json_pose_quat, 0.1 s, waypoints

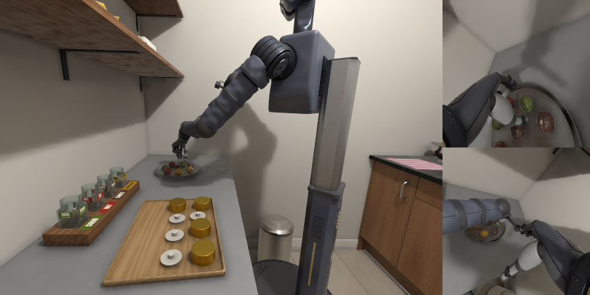R 434 72 305, 0 0 -100, 100 0 0, 96, tips 15 -12 123, 21 106 124, 4 106 125, -13 107 122, -28 104 102. L 656 113 65, 0 0 -100, -96 28 0, 64, tips 15 -7 125, 24 -86 126, 6 -87 125, -10 -40 66, -21 -39 60. Base. Camera -249 866 395, 61 -76 -22, -78 -63 2
{"right": {"position": [0.434, 0.072, 0.305], "rotation": [0.000, -0.707, -0.707, 0.000], "gripper": 0.096, "thumb": [0.015, -0.012, 0.123], "index": [0.021, 0.106, 0.124], "middle": [0.004, 0.106, 0.125], "ring": [-0.013, 0.107, 0.122], "little": [-0.028, 0.104, 0.102]}, "left": {"position": [0.656, 0.113, 0.065], "rotation": [0.000, -0.601, 0.799, -0.002], "gripper": 0.064, "thumb": [0.015, -0.007, 0.125], "index": [0.024, -0.086, 0.126], "middle": [0.006, -0.087, 0.125], "ring": [-0.010, -0.040, 0.066], "little": [-0.021, -0.039, 0.060]}, "base": [0.000, 0.000, 0.000]}

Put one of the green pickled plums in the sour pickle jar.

{"right": {"position": [0.434, 0.071, 0.304]}, "left": {"position": [0.656, 0.113, 0.061], "rotation": [0.001, -0.601, 0.799, -0.002], "gripper": 0.058, "thumb": [0.015, -0.010, 0.125], "index": [0.024, -0.084, 0.125], "middle": [0.006, -0.085, 0.125], "ring": [-0.010, -0.041, 0.066]}}
